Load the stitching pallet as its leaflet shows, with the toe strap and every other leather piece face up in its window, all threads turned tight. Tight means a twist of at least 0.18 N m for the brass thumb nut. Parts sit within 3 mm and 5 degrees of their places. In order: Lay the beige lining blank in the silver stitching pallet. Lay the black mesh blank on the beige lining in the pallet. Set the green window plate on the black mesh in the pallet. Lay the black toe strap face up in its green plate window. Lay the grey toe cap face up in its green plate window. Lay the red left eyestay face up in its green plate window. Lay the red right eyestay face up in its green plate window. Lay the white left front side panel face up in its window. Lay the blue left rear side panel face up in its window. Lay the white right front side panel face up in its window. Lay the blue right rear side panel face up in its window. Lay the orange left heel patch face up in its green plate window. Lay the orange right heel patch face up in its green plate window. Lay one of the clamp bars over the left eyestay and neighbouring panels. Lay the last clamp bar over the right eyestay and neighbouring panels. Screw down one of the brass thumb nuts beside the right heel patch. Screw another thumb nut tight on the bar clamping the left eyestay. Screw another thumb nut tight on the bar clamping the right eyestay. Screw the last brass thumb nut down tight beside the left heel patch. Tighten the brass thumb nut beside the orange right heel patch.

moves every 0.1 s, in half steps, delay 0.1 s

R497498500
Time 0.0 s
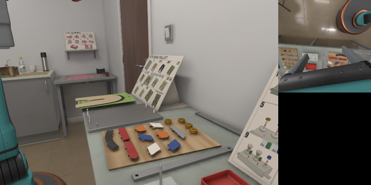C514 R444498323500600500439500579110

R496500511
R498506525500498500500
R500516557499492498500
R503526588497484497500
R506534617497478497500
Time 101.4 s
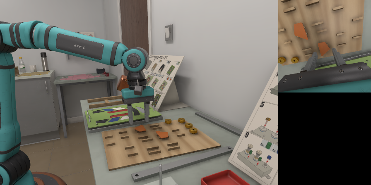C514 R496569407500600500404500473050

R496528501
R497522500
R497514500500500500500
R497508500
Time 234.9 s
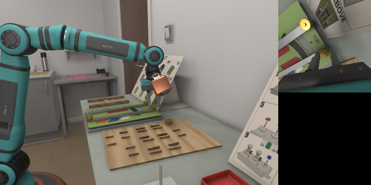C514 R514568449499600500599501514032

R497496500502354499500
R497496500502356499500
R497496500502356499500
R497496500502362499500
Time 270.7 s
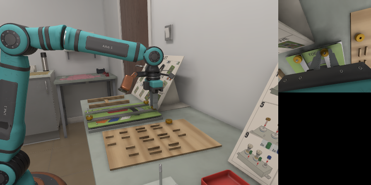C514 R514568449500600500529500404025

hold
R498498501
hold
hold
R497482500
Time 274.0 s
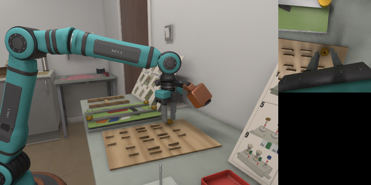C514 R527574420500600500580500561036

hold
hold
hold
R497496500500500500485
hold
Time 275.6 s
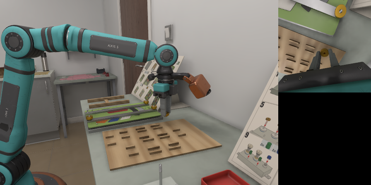C514 R523566422499600500556501583026

R407476525502388499500
R405486526500388500500
R405492526501388502500
R405494526501386502500
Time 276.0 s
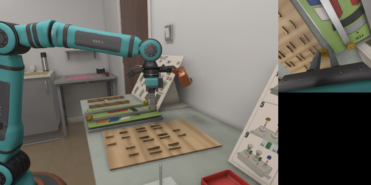C514 R508561426500600500495500600026

R404496527501386502500
R404496527500386500500
R402498526500386500500
R402498526501386502500
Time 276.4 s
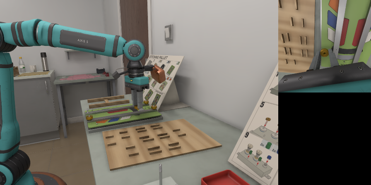C514 R493561430500600500436500577026

R404498527501386502500
R404498527501386502500
R404498527500388500500
R405498526500388500500
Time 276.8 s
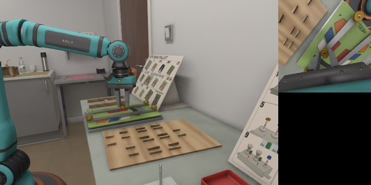C514 R478561435500600500402500522026

R405498526498386501500
R404498527500386503500
R404498527500386503500
R404498527501386502500
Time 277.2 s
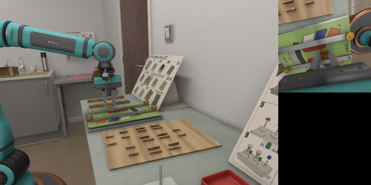C514 R463561439501600500409500459026

R404498527500386500500
R405498526500388500500
R411498524500394500500
R426498520498416501500
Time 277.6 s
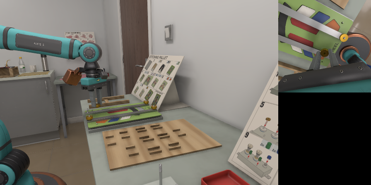C514 R447561443501600500452501412026

R445498514498440501500
R466498509
R483498504501484502500
hold
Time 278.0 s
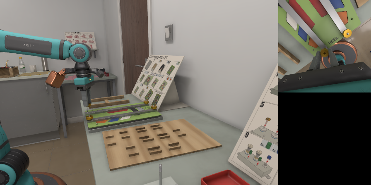C514 R437561446501600500490500400026

hold
R499498498500500500500
hold
R499500498
R497502497
R497506497
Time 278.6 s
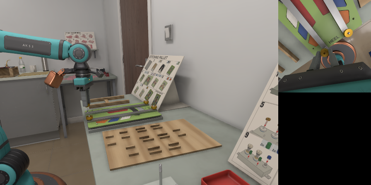C514 R437562447500600500493500400026

R499510498
R499514498
R499520498
R499520498
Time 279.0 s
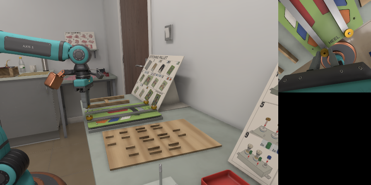C514 R436563446500600500493500400026

R497520500
R497516500
R497510500
R499506498500524500500
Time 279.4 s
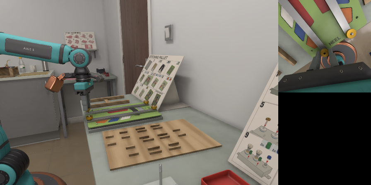C514 R436567446500600500493500400026

R499502498500564500500
R499502498500604500500
R499502498500626500500
R499502498500636500500
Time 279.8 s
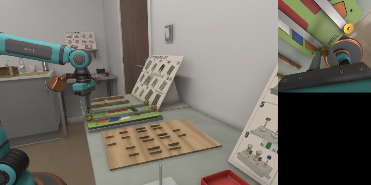C514 R436567446500600500466500406026

R499502498500638500500
R499502498500638500500
R499502498500638500500
R497502497500638500500
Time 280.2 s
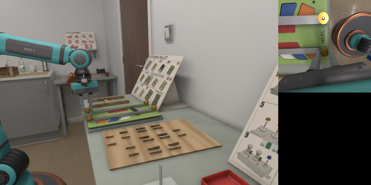C514 R437567447500600500410500456026

R497502497500640500500
R496502498499640498500
R496502498499640498500
R496502498499638498500
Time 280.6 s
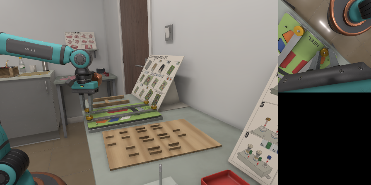C514 R437567447499600500405499533026

R496502498500638500500
R496502498500640500500
R496502498500640500500
R496502498498640501500
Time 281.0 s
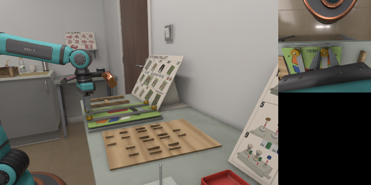C514 R437568446500600500456500590026

R496502498498638501500
R496502498498638501500
R496502498498638501500
R497502500498640501500
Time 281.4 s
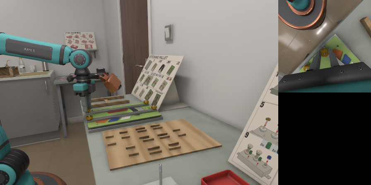C514 R437568446500600501532499595026

R497502500498640501500
R497502500498640501500
R497502500498638501500
R497502500500638500500
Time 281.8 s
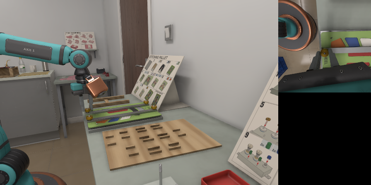C514 R437568446500600500590499544026

R497502500501638502500
R497502500501640502500
R497502500501640502500
R497502500501640502500
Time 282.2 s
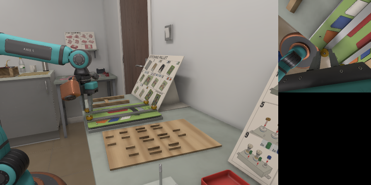C514 R437568446501600500595499468026

R497502500501638502500
R497502500501614502500
R497502500501574502500
hold
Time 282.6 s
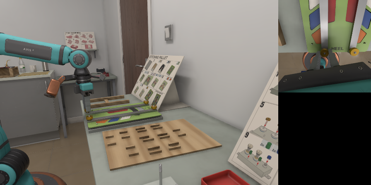C514 R437568446501600500547499412026

hold
hold
hold
R497502500500458500510
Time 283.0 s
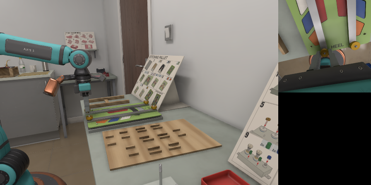C514 R437568446501600500533500405026

R497502500500414500506
R499498498500380500500
R499496498500368500500
R499496498500366500500
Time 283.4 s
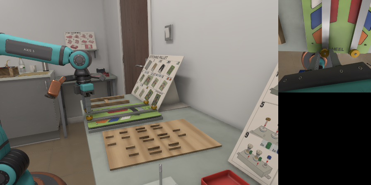C514 R436568446500600500564500423032

R499498498500366500500
R499498498499366498500
R500498500499364498500
R498496501499364498500
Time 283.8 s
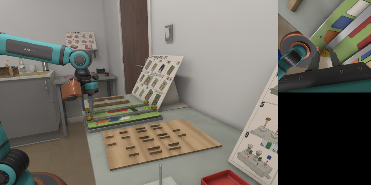C514 R437568446499600501599501489032

R497496500500364500500
R499498498502364499500
R499498498502366499500
R499498498502366499500
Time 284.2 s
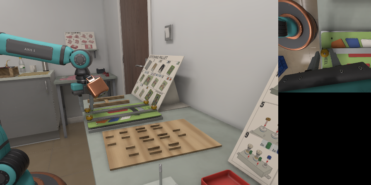C514 R437568446499600500579501562032

R497498500500366500500
R497498500500364500500
R499498498500364500500
R499496498502364499500
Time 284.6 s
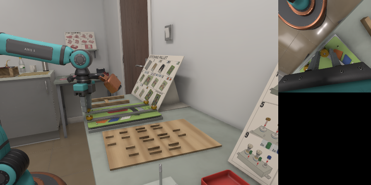C514 R436568446499600499514501599032

R499496498503364500500
R499496498501366502500
R499498498500366500500
R499498498500366500500
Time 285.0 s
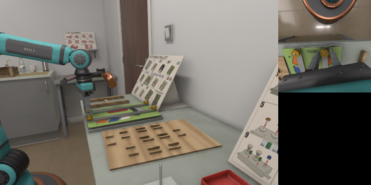C514 R437568446500600500441500581032

R497498500500364500500
R499498498501364502500
R499498498501364502500
R499498498501364502500
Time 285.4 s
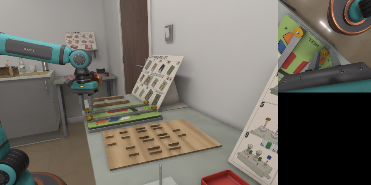C514 R436568446500600499401500517032

R499498498500366500500
R498496501500366500500
R498496501500372500500
R500498500498406501500
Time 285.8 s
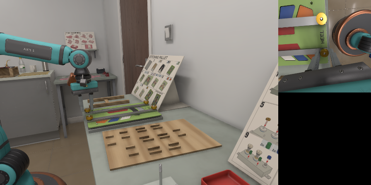C514 R437568446501600500418500443032

R499498498
hold
R497498500500496500500
hold
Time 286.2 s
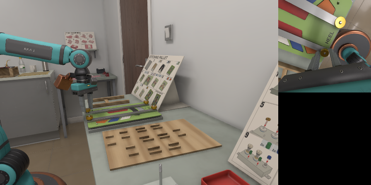C514 R437567446500600500447500415032

hold
R499498498500544500489
R499498498500586500500
R499498498500620500500
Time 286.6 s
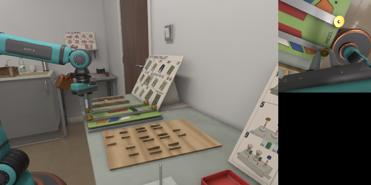C514 R437568446500600500438500421026

R499498498500630500500
R499498498500634500500
R499498498500636500500
R499498498500636500500
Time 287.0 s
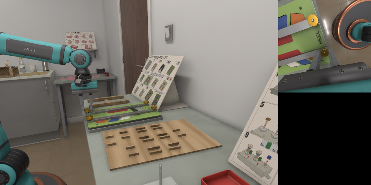C514 R437568446499600500401499483026

R499498498499636498500
R499498498499634498500
R499498498499634498500
R499498498499636498500
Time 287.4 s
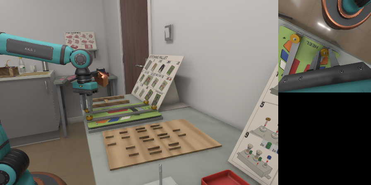C514 R437568446499600500417499556026

R499498498499636498500
R499498498499636498500
R499498498499634498500
R499498498499634498500
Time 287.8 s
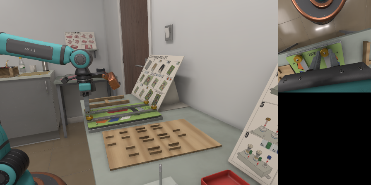C514 R437568446499600501480499598026

R499498498499636498500
R499498498497636500500
R499500498498636501500
R497500500498636501500
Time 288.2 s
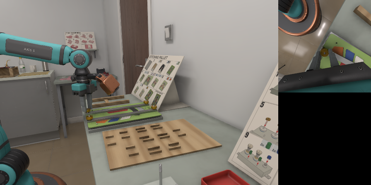C514 R437568446500600501554499584026

R497500500498636501500
R497500500498634501500
R499500498500634500500
R499500498500634500500
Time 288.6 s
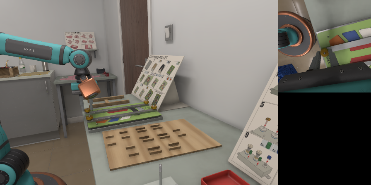C514 R437568446500600500597500523026

R499500498500636500500
R499500498500636500500
R500500500500636500500
R500500500501636502500
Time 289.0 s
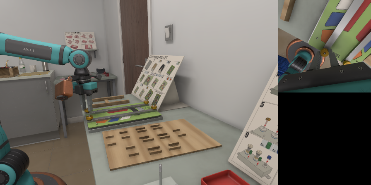C514 R437568446501600500586499449026

R500500500501628502500
R500500500501592502500
R500500500500552500500
hold
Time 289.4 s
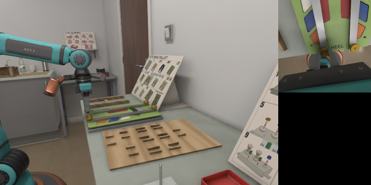C514 R437568446500600500537500407026

R499498498502506499500
hold
hold
R499498498500454500510
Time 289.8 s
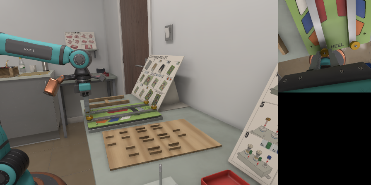C514 R437568446500600500532500405026

R499498498500406500506
R499498498500370500500
R499498498500358500500
R499498498500356500500
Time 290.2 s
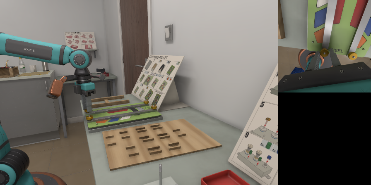C514 R437568446500600500573500432032

R498498501500354500500
R497498500500354500500
R497498500500354500500
R499498498502354499500
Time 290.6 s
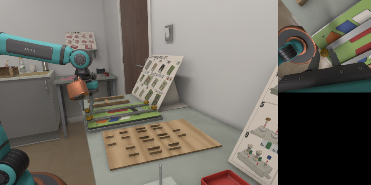C514 R437568446499600500600501508032

R499498498502354499500
R499498498502354499500
R497498500500354497500
R497498500502354499500
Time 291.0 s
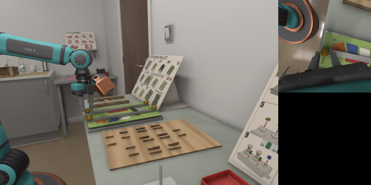C514 R437568446499600500561501579032

R497498500502354499500
R499498498500354500500
R499498498500354500500
R499498498500356500500
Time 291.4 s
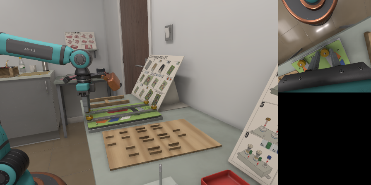C514 R437568446499600499483500598032

R499498498503356500500
R499498498503354500500
R499498498501354502500
R499498498500354500500
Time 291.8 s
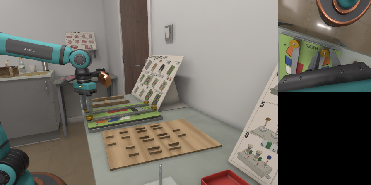C514 R437568446500600500416500554032

R500498500500354500500
R500498500500354500500
R499498498500354500500
R497500500500354500500
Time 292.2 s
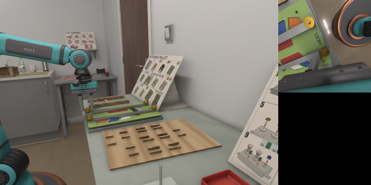C514 R437568446501600500403501474032

R497498500500362503500
R497498500498400501500
hold
R499498498500480500500
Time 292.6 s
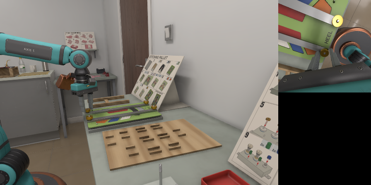C514 R437568446500600500443500418032

hold
hold
hold
hold
R500498500500542500489
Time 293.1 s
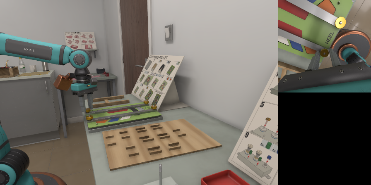C514 R437568446500600500447500415032

R500498500500586500500
R500500500500620500500
R499500498500632500500
R499500498500634500500
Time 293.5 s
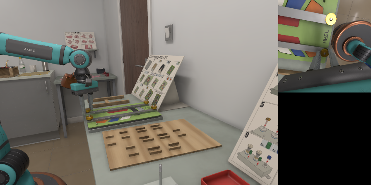C514 R437568446500600500420500440026

R499500498500636500500
R499500498500636497500
R500500500500636497500
R500500500500634497500
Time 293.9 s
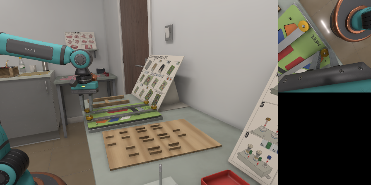C514 R437568446499600500401499512026

R500500500499634498500
R500500500499634498500
R500500500499636498500
R500500500500636497500
